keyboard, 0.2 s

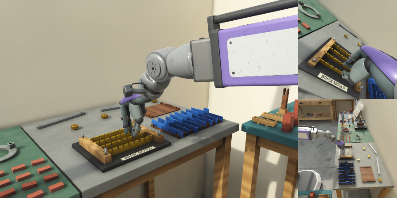R -52 273 651, -4 100 4, -59 -6 80, 13, tips 14 34 121, 23 60 122, 6 62 122, -8 28 68, -17 31 60. Base. Camera 337, 0 27 96, 100 1 0

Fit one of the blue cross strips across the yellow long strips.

> r8 z3 middle 0 -1 0 ring 0 1 2 little 0 0 2
